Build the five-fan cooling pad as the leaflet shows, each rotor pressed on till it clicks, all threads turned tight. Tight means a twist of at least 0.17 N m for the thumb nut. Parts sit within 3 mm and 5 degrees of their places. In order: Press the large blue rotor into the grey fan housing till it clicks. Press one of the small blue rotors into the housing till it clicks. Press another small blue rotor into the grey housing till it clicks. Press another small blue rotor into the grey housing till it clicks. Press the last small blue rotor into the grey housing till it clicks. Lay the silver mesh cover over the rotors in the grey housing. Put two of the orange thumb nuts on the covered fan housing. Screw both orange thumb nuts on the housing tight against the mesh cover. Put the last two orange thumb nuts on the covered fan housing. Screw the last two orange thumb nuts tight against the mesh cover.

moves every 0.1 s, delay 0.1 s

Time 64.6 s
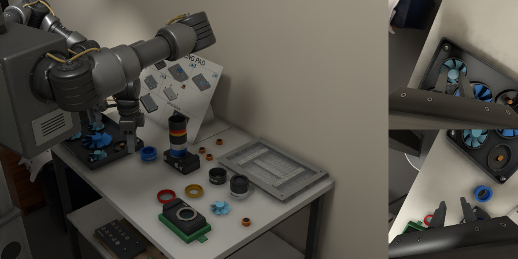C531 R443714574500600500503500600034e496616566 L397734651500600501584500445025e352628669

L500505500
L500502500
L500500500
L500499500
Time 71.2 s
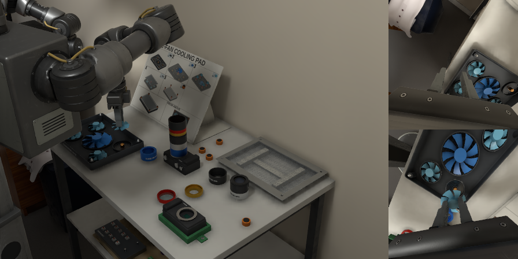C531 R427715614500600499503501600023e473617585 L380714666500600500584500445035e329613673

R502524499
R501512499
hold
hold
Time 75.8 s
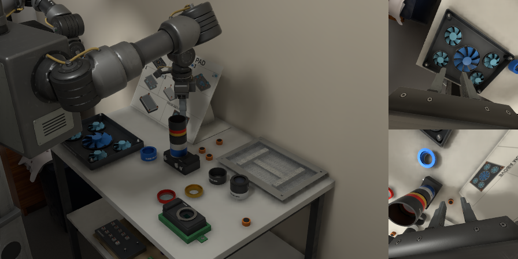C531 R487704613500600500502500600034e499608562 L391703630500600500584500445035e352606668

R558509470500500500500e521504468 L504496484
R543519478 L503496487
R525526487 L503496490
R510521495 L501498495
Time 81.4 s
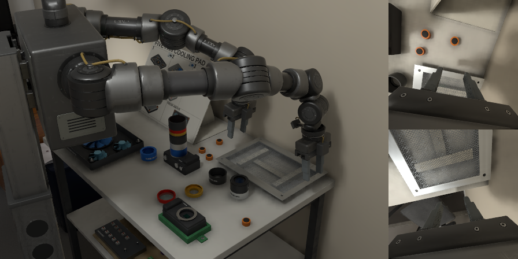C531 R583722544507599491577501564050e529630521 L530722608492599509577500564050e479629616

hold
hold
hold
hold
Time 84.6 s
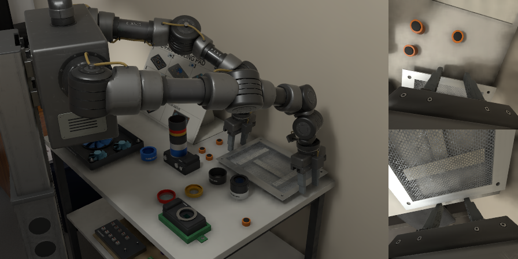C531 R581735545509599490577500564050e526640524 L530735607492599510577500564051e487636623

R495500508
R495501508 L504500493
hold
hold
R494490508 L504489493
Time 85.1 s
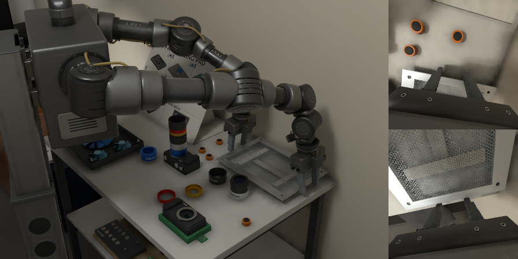C531 R581735545509599489577500564050e526640524 L530735607491599511577500564051e487637621

R494477507 L504476493
R494460507 L504459492
R492450507 L502448492
R492442506 L502441491e501454512
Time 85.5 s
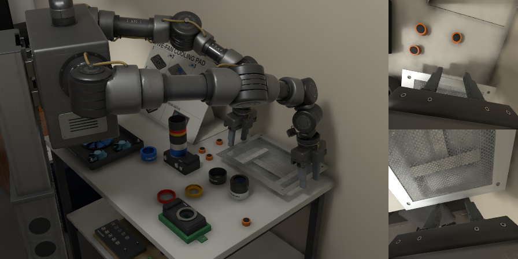C531 R581728545510599489577500564050e528633520 L530728607491599511577500564051e487631623

R491440506 L501437492e498448510
R489438508 L498436493e495445510
R483440509 L493438494e491442511
R471444510502501502500e496449482 L484443498498501499500e488447518
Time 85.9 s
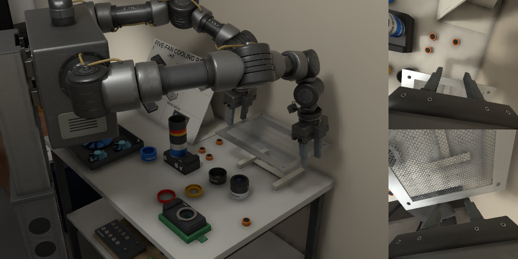C531 R580706544510599489577500564050e530617513 L529706606491599511577499564051e487613628

R456451511502504502500e493446479 L475450503498504499500e484450526
R438463511502509502500e492452474 L468463509497509499500e481456534
R424476511502513502500e492463474 L464475515497514499500e480464537
R416488511503516502500e491468480 L465487517497517499500
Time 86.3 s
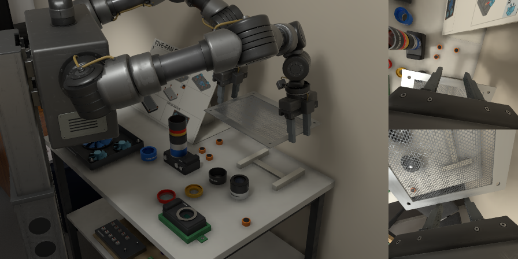C531 R567687545509599488581499559050e529598505 L520688609492599512580499559051e481594636

R413495511503518502500e493478487 L466493517497519499500
R414498512503517502500e495486496 L466497515497518499500
R419498515503515502500e494485506 L465498512497516500500
R432498516503510502500e493485513 L465498508497511500500
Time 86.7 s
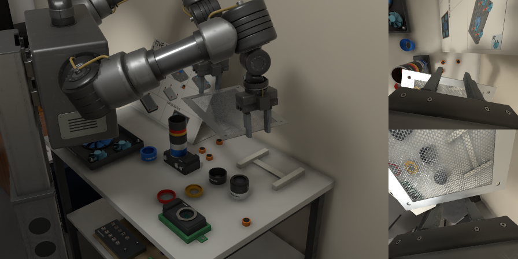C531 R536685545507599486592499539051e526589500 L505685619495599514592499539051e473586650

R447498516503505502500e494489514 L468498503
R469498513 L480498498
R486498510 L493498494
R496499508
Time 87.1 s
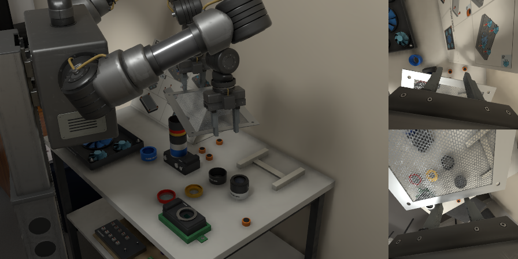C531 R517685546505599486595500530050e524585505 L493685623496599514595500530051e468584658

hold
L502498491497500499500
hold
hold
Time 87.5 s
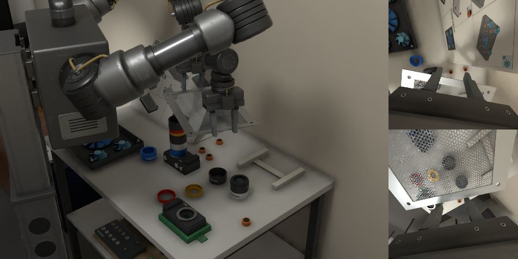C531 R516685546504599486595500530050e524585505 L492685623495599514595500530051e468584658

hold
hold
B498500503
B491500514
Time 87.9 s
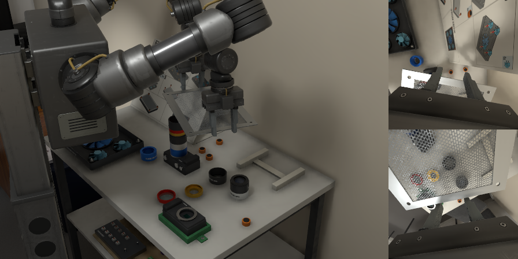C531 R516685547504599486595500530050e524585505 L492685623495599514595500530051e468584658

B482500530
L499498492 B472499546
R493496510 L497497493 B464498559
B458497569
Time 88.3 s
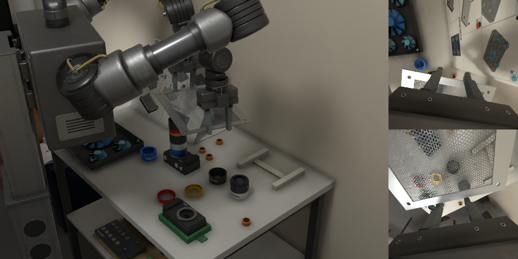C531 R512685551504599486594501535050e520585511 L484685626494599514594501535051e454584660

R494497509 L500497493 B455497573
B453497575
B453497573
B457497569
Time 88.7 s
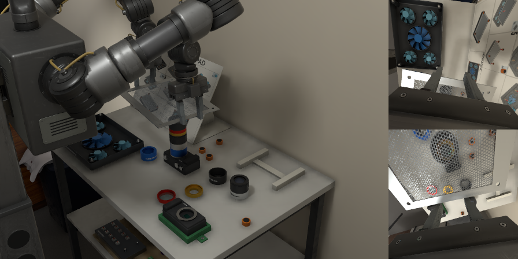C531 R489685568508599487584500555050e509585529 L445685635492599512584500555051e412584662

B462497561
B469498549
B477499534
L510499493 B487499518
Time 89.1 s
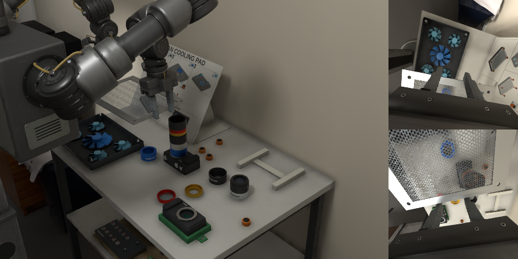C531 R469684577510599489572500569050e495585543 L413685635490599511572500569051e376584655

R498500505
L510499493
hold
hold
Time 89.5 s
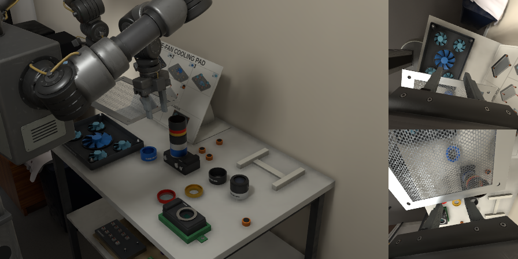C531 R465685577511599489570500571050e492585544 L408685633489599510570500572051e370584653

L505498493
hold
R494498506
hold
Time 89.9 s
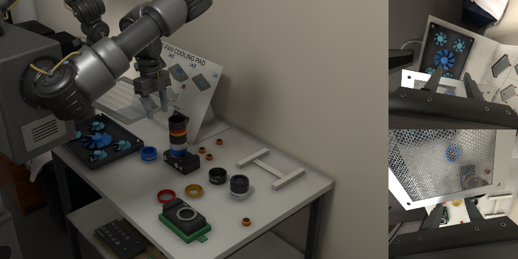C531 R465685577511599489570500571050e492585544 L408685633489599510570500572051e370584653

hold
hold
hold
R484499511 L496499499 B500500500
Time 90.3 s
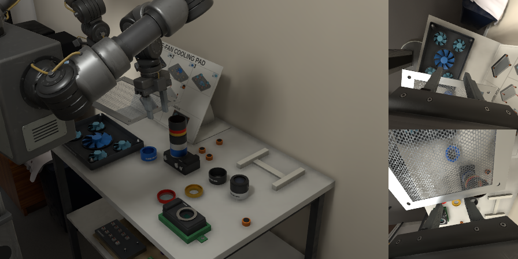C531 R466685577510599489570500572050e493585544 L408685634489599510570500572051e370584653

R474501518503501502500 L487501506
R460508524503502502500 L476508515497502498500
R451515528503504502500 L470516522497504498500
R445525528502505502500 L468526525497505498500
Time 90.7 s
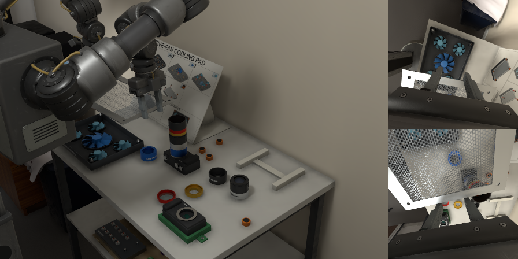C531 R459686580510599490571500571050e489587550 L403686637489599511571500571051e365585657

R446532527502506502500 L469533525498506498500e467523524
R449538526503505502500 L470538522498505498500e469529522
R453540526 L471539519498503498500e466538523
R458540525 L473540514e466543522
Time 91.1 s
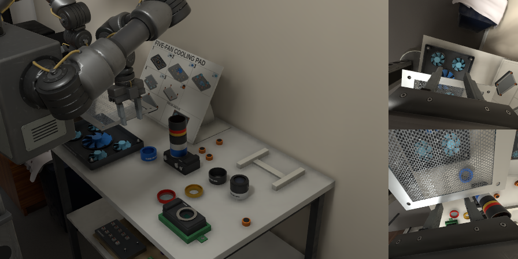C531 R441698588510599488575501566050e477597566 L388698648490599511575500566051e352594665

R464538523503501502500 L477539511498501498500e473539516
R474533518 L486534505
R484527512 L496526499e491527506
R492517508 L503517494e495522504
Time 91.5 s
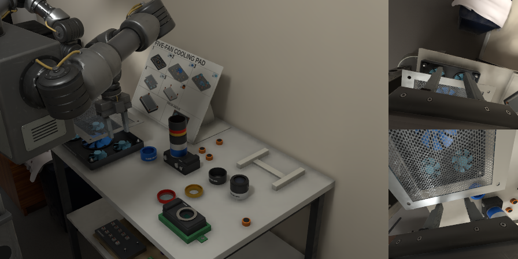C531 R429713594509599488576501565050e467610576 L377713655491599511576500565051e342608671

R494510506 L506509493e495518503
R494504507 L505504493e498510501
R493502507 L505503494e501505500
hold
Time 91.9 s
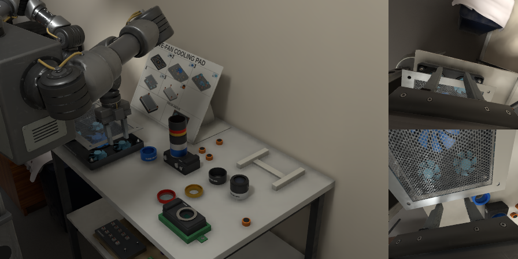C531 R429718594509599488576501565050e465615577 L377718655491599511576500565051e340615673

hold
hold
hold
R494499506
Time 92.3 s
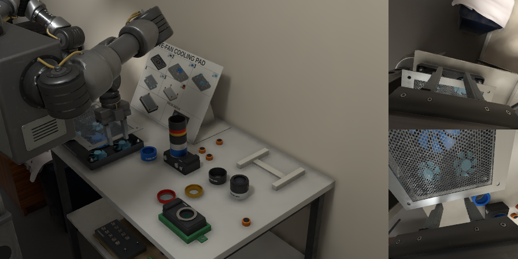C531 R429719594509599489576500565050e465615577 L376719656490599511576500565051e340616673

R494503506 L506502493
R494510505503501501500 L507509493
R494516504 L508516493498501498500
R494519505503501501500e496514503 L508519493
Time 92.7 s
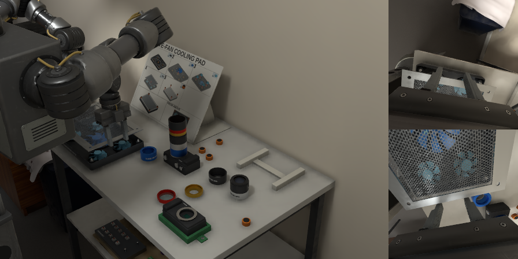C531 R428720594509599489576500565050e465616577 L377720655491599511576500565051e341617673

R494518505503501501500 L507518493498501498500
R494514506 L506515493
R494510506 L506511493
R494507506e504515498 L506507493e501504500
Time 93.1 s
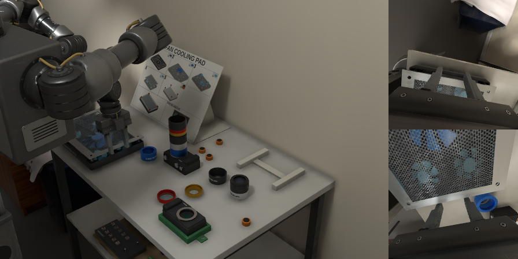C531 R428728594510599489577500564050e464622578 L377727656491599512577499564051e342622673

R494505506e505516497 L506505493
R495504507e503510498 L506504493
R495502506e501503499
hold
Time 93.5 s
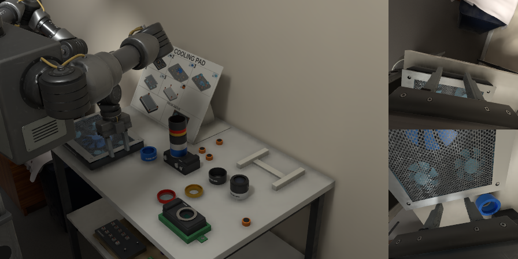C531 R428730594510599489577499564050e465627578 L377730656491599512577500564051e343624672

hold
L506499493
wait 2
R494500506 L506500493
R495501506 L506502493
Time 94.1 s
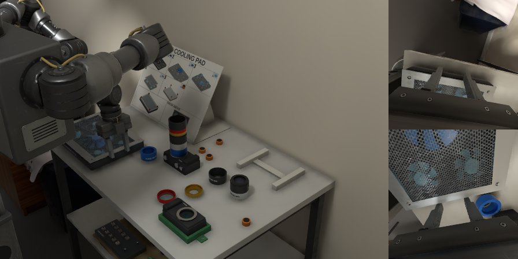C531 R428731594510599489577499564050e465627578 L377731655491599512577499564051e343624672

R496502504 L505502495
R498501502 L503502497e492506502
R500500499 L501500499e486509503
R502499496 L498499502e484508503
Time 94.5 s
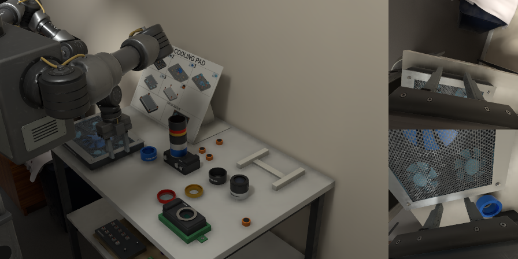C531 R428732594510599490577499564050e465628578 L377732656492599511577499564051e342626673

hold
R502500497
L500500500
hold
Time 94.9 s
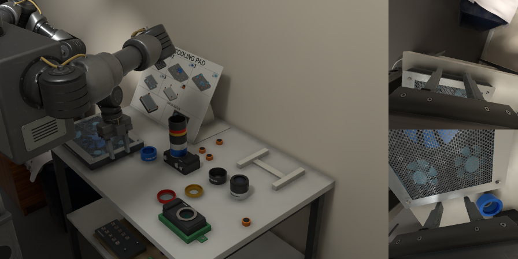C531 R429732593509599491577499564050e467627577 L377732656493599510577499564050e338628673

hold
R501496499 L499496501
R502490497 L499490501500500499500
R503476496501500501500 L502474498
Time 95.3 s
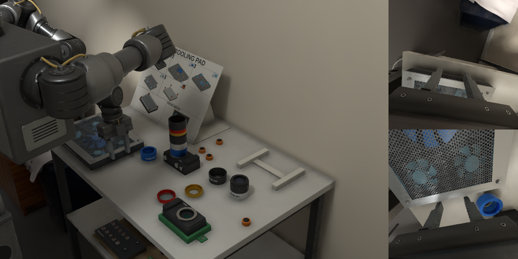C531 R429731593509599491577499564050e467627576 L376731656493599510577500564050e338627673

R504464493502500502500 L508462491498500498500
R512457481503500503500 L522461475497500498500
R520457467503500503500 L535469458496500498500
R529464455503500503500e543468461 L545481447496500498500e555489486
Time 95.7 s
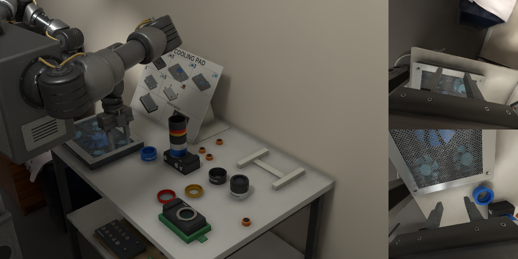C531 R431719590506600493577499564050e474618573 L380720653495600508577499564050e338620673

R533472449503500503500e545473455 L550489443496500498500e560494480
R534477447503500503500e545478448 L549494442496500498500e561499478
R531479449503500503500e541482445 L547495444496500498500e558502475
R526481457502500502500 L539496452497500498500e549502474
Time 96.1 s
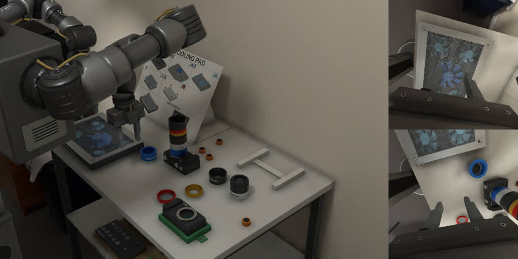C531 R443708572502600498577499564050e491608557 L398714633498600503577500564050e360617667

R520485466 L531497462498500498500
R512492480500500501500 L518498478
L507499492
hold
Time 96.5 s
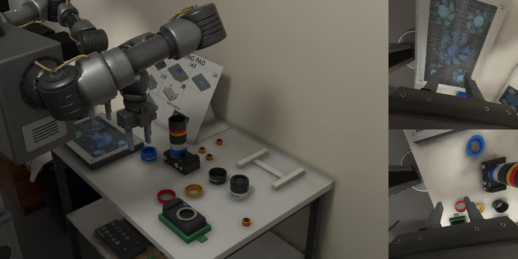C531 R452702558500600501577500564050e502603541 L411713618500600500577500564050e376618659

hold
hold
hold
hold
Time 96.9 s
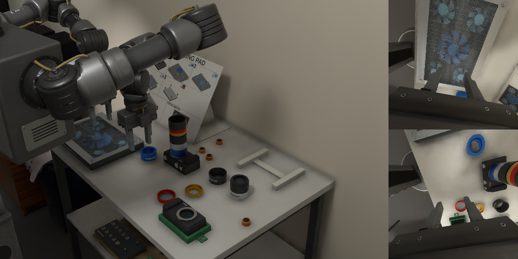C531 R452702559500600500577500564050e502603540 L411713618500600500577500564050e376618659

R501499499
hold
hold
hold
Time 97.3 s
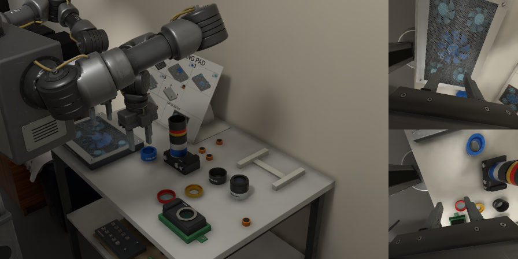C531 R452701558500600500577500564050e502603540 L411713618500600500577500564050e376618659

hold
B504500495
B516500482
L502500500 B532499464
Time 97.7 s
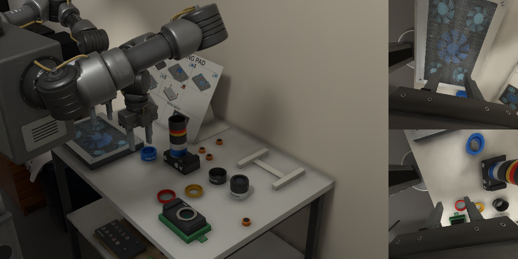C531 R453701558500600500578500563050e503603540 L413713618501600500578499563050e376618660

R504502501 B545498449
B551498443
B549498447
B538499458
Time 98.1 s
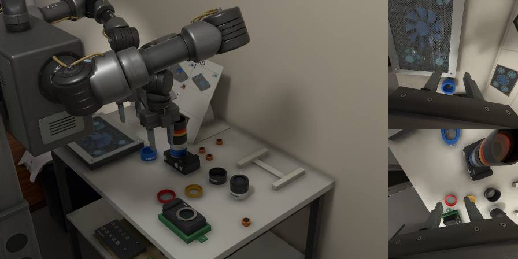C531 R472702558500600500586500551050e516603532 L441713623500600500586500551050e406618668

B522499474
L494498498
R493497499
L495498499
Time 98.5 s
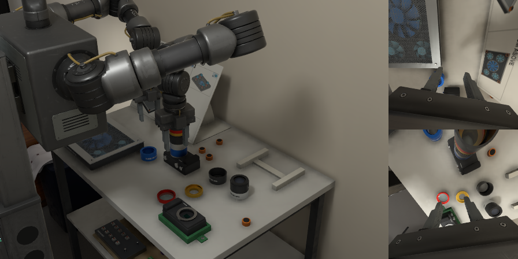C531 R479702556499600500589501545050e524603527 L452713624500600500589500545050e426618672

R500500501
hold
hold
hold
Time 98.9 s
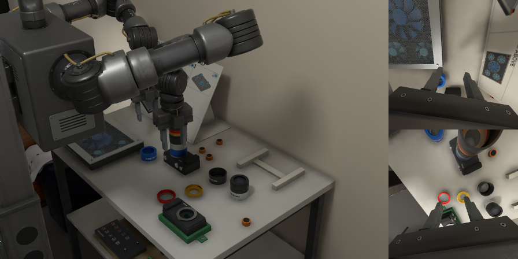C531 R479702557500600500589500546050e523603528 L452713624500600500589500546050e425618672

hold
hold
hold
hold
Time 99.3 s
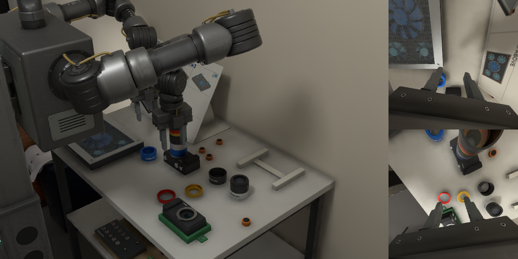C531 R478701556500600500589500546050e523603528 L451713623500600500589500546050e425618672

R514500492500500500487 L508486497500500500488
R528500483 L517473493
R544499474 L537472485e517467475
R552500469 L553484479e527475461
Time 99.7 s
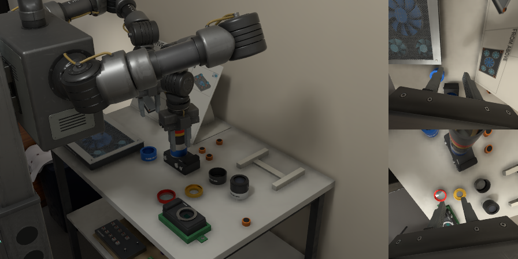C531 R485701553500600500589500546037e525603521 L455707623501600500589500546040e426614670

R556500468 L564494476
R554501470 L566499476500498500500
R544500475 L563503477500490500500
R534499481 L561507478500482499500
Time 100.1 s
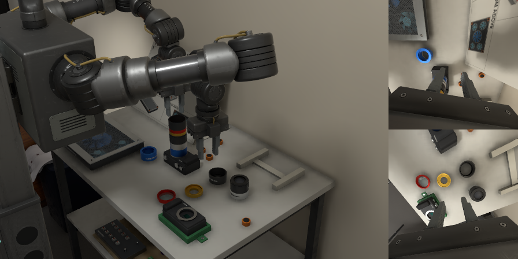C531 R504702543499600501589500545037e528605495 L477704615500600500589500546038e438609655

R519499489e497498483 L552523480500477499500
R508500496 L540539485500477499500
L523547492500483500500
L510542498500491499500
